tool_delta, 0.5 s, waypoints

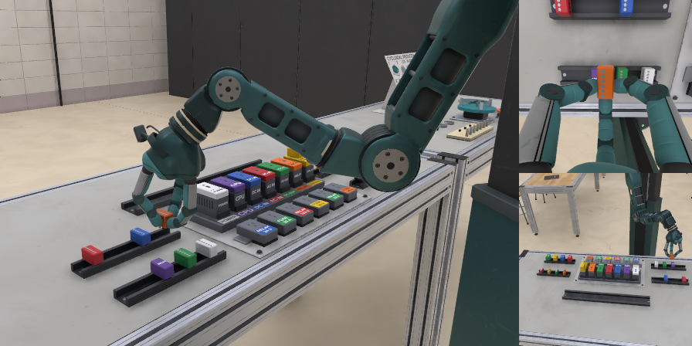R -148 332 763, -16 98 13, 93 11 34, 13, tips 0 -17 151, 15 9 151, -9 5 149. Base. Camera 1245, 1 31 95, 100 -2 0

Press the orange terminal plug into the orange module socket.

R592595497498499500513t500530480i464478470m528484477 B500500500
